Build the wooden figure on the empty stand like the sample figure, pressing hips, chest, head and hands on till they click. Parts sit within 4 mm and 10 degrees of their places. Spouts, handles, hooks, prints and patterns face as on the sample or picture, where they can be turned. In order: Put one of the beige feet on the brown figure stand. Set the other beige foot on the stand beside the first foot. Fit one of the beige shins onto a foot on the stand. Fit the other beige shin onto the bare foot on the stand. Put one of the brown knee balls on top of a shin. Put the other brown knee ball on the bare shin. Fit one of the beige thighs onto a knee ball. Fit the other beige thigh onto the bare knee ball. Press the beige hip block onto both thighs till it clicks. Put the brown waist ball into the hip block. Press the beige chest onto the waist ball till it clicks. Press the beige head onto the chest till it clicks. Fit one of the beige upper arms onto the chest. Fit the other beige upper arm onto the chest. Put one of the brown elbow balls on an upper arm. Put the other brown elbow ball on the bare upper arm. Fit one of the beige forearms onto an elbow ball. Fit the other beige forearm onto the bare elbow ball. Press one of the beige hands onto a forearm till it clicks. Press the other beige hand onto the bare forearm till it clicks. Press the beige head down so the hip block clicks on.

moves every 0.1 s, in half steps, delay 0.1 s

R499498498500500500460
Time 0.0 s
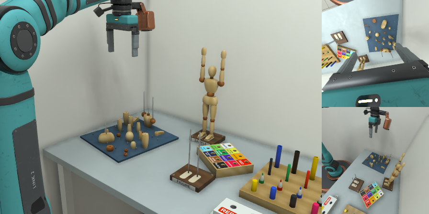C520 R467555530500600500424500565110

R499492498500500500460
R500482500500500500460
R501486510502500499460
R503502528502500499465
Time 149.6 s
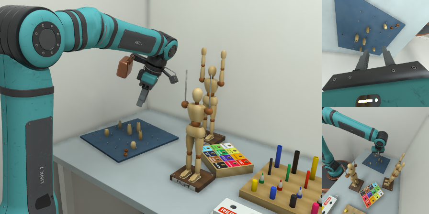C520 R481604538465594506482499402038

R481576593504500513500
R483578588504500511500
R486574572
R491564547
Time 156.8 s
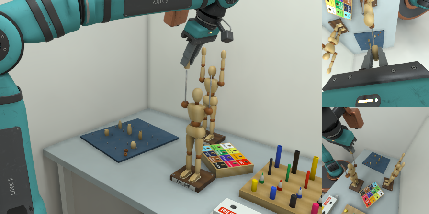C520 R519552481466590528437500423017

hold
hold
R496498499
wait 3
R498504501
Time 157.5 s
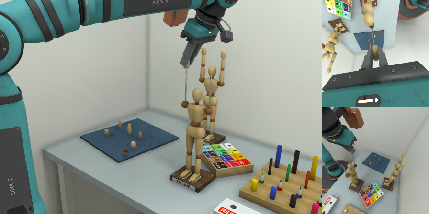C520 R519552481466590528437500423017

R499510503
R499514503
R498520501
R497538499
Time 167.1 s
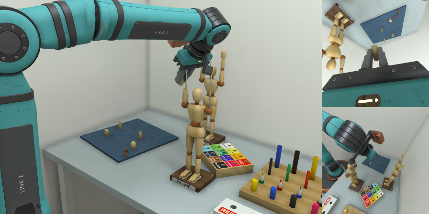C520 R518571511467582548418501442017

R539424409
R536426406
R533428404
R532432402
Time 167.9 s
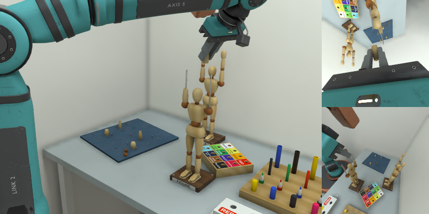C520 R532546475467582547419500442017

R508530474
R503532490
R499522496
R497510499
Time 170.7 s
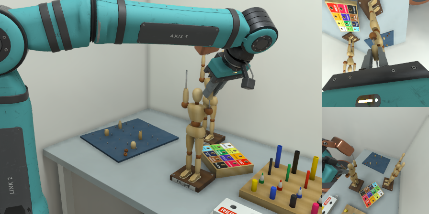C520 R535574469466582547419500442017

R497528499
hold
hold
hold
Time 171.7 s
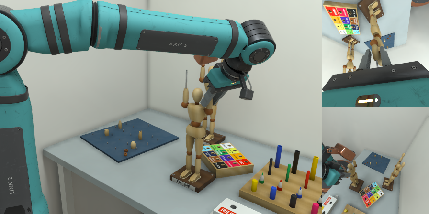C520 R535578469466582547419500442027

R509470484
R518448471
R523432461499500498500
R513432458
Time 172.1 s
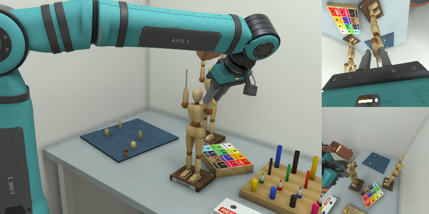C520 R538571465466582547419500442027

R497446465497500499500
R469476477497500497500
R444504489494500494500
R418534502489500491500
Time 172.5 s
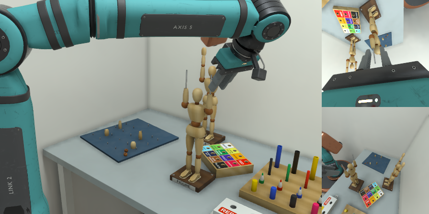C520 R537563460467583546419500442027

R407554512486500490500
R405566519484502489500
R407572525484502489500
R409574531484502489500
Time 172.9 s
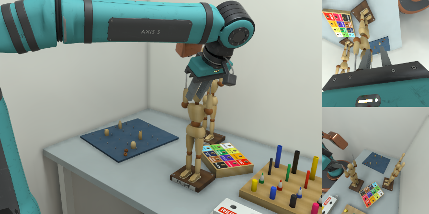C520 R521572461473588539418500442027

R410574535484500489500
R415572541485500488500
R419574547485500488500
R423574553485500488500
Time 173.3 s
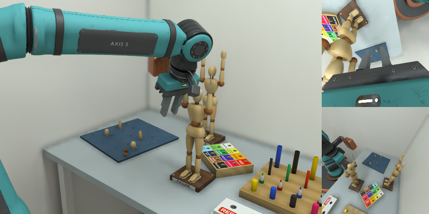C520 R503589469481594527418500443027

R425574559484502489500
R431572565484502489500
R436572572484500489500
R439570576485500488500
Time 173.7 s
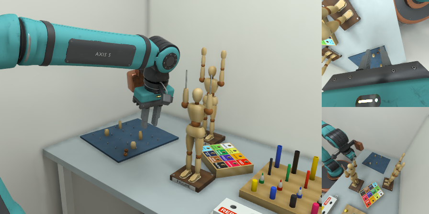C520 R491601479488598518418500443027

R442572579485500488500
R444570578486502490500
R447574579486502490500
R449574574489500491500
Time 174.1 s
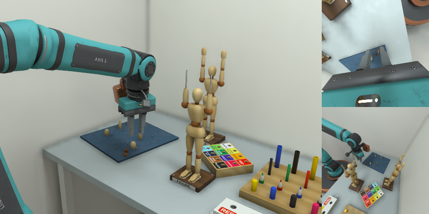C520 R480615494496600507418500443027

R453574567492500494500
R465566548495500497500
R481556530
R492538513
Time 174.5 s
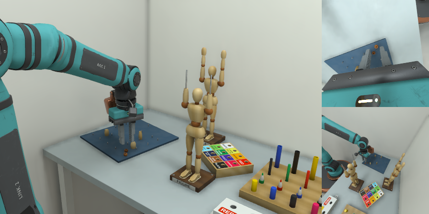C520 R471630507500600500417500444027

R497522503
R500510500
hold
R499500498
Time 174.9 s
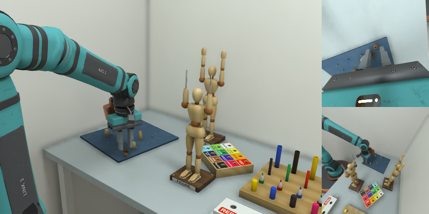C520 R470635509500600500417500444027

hold
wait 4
R501498497
hold
hold
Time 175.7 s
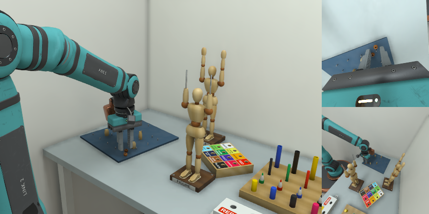C520 R470636508500600500417500444027

hold
R499508498
R499520496
R499526496
R499526496
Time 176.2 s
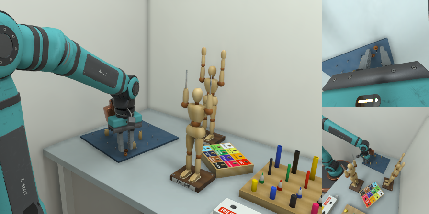C520 R470638508500600500417500444027

R499518498
R499512498
hold
R499502498
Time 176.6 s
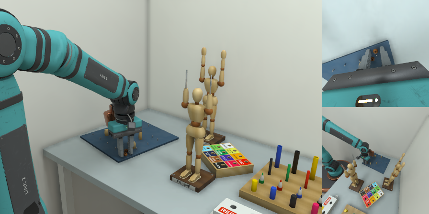C520 R470642508500600500417500444027

hold
hold
hold
R500498500500500500473
hold
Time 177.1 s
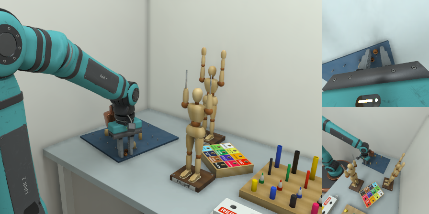C520 R470642508500600500417500444027

hold
hold
R499494498
R499482498
R499464498
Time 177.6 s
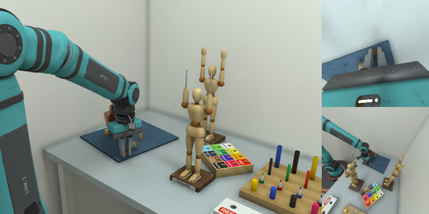C520 R470642508500600500417500444013

R501436496
R503410490500502500500
R510390480500506500500
R519384468500510500500
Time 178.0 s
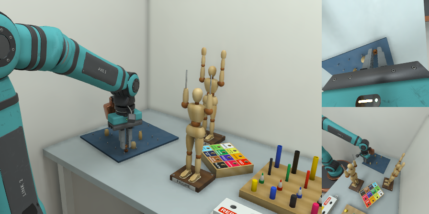C520 R471632508500600500417500444013

R529388454500514500500
R536396445500516500500
R541402435500518500500
R546408430499518498500
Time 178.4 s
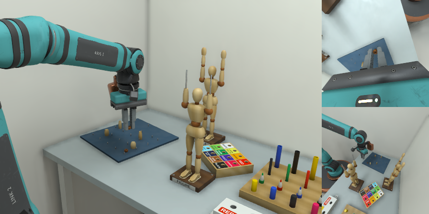C520 R476611500500600501413500451013

R551414426497518499500
R557418426497516499500
R562418428497516499500
R566418433499516498500
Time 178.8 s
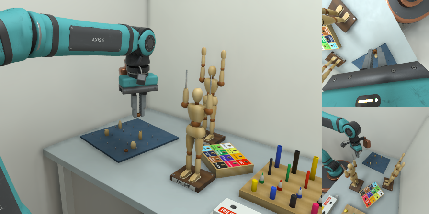C520 R486592485500600501407500462013

R571416442499518498500
R578416448500518500500
R583416459498518501500
R588418466497516499500
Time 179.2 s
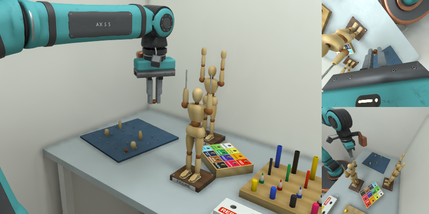C520 R500576474500600501404500473013

R590420474497516499500
R594420479499516498500
R596422484499516498500
R597426486499514498500
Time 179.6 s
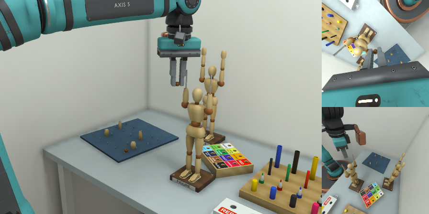C520 R515563470500600501402500482013

R589440489498510501500
R577456491498506501500
R552484493
R530506494499502498500
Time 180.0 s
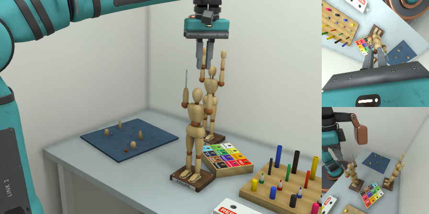C520 R532551468499600501401499489013

R509516497
R502514499
R498510501
hold
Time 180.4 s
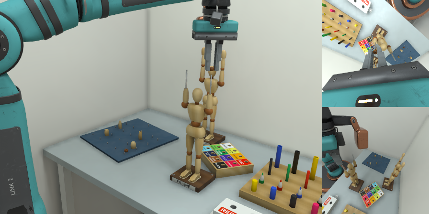C520 R536553467500600500400500490013

hold
hold
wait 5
R498504501
R499510503
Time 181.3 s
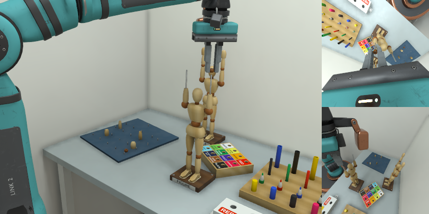C520 R536554467500600500400500490013

R499514503
R498518501
R497532499
R497546499
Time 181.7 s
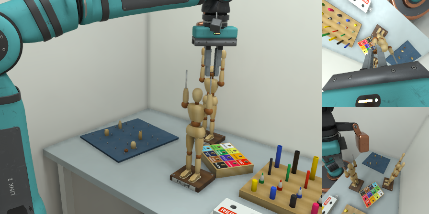C520 R536557468500600500400500490013

R497554499
R497552499
R497540499
R498526501
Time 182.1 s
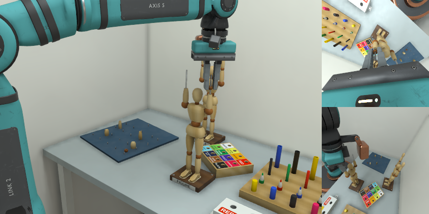C520 R536567468500600500400500490013

R497512499
hold
hold
hold
R498498501500500500513
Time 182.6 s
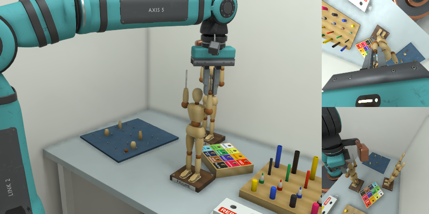C520 R536570468500600500400500490013

hold
hold
hold
R497490499
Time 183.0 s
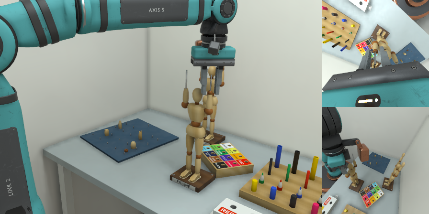C520 R536570468500600500400500490026

R497474499
R497458503
R494450513
R489462535
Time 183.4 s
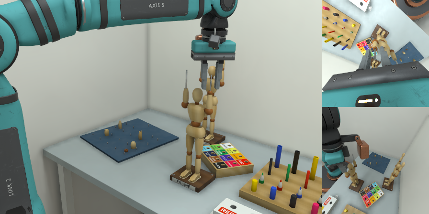C520 R535564469500600500400500490026

R483486563
R478518585
R474542598
R471558603
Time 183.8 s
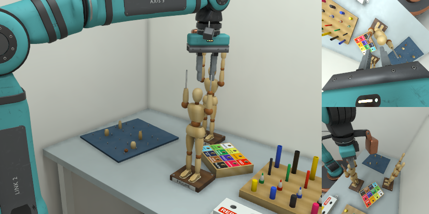C520 R533564481500600500400500490026

R471564603
R468570598
R462576593502502499500
R450578584
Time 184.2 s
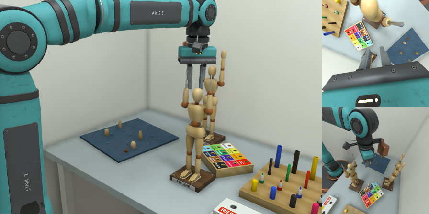C520 R528577500500600500400500490026

R441580575
R430580562
R421582548
R412582534501502502500
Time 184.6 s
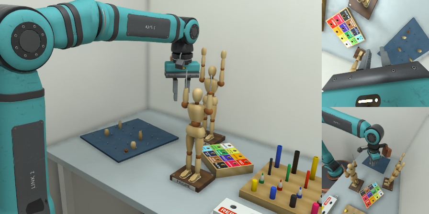C520 R516593514501600500400501491026

R406580521
R399576509
R396572499
R396570493
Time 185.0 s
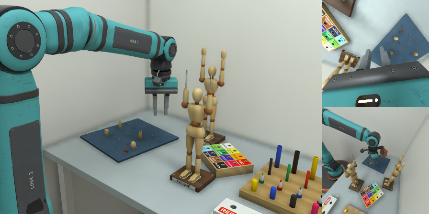C520 R496610518500600499400500492026

R398572490
R401574489
R406576490
R422572493502502499500
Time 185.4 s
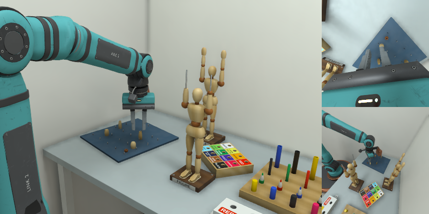C520 R479622517500600500400500492026

R446564495
R471548495
R488530496501500502500
R497516497
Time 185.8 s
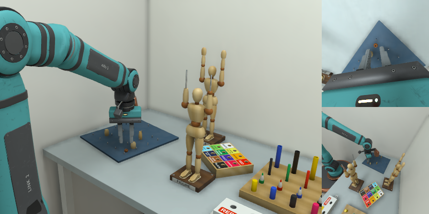C520 R470634516501600500400501493026

R499506498
R500502500
hold
hold
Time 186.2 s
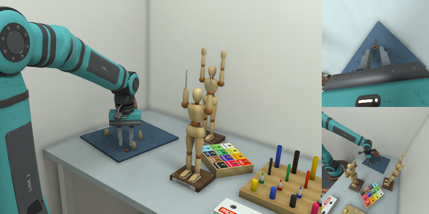C520 R470636516500600500400500493026

R499498498
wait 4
R501498497
hold
hold
hold
R501508496
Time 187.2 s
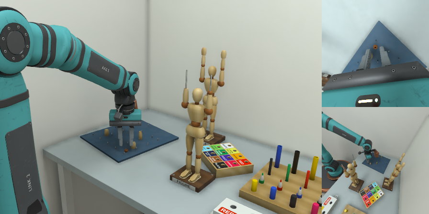C520 R470636516500600500400500493026

R501518496
R501526496
R499526496
R499520496
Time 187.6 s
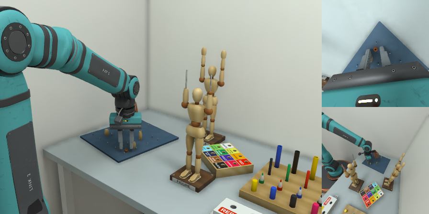C520 R470640516500600500400500493026

R499510498
R500504500
hold
hold
